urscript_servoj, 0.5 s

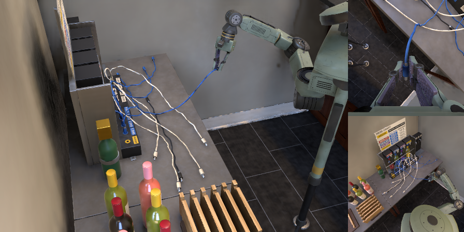R joints 71 92 -62 103 111 -99 129, 685 -98 969, 13 34 -93, 99 -3 12, 14. Torso joints 582. Base. Camera 74 1376 1924, 40 -67 -62, -87 -49 -3
servoj([1.2461, 1.6072, -1.0785, 1.7946, 1.9401, -1.7307, 2.2462])
rq_move(226)
set_torso([0.582])
set_base([0.000, 0.000, 0.0000])

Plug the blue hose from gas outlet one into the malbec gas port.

servoj([1.2381, 1.6376, -1.0817, 1.7802, 1.9761, -1.7481, 1.8641])
rq_move(255)
set_base([0.000, 0.000, 0.0001])
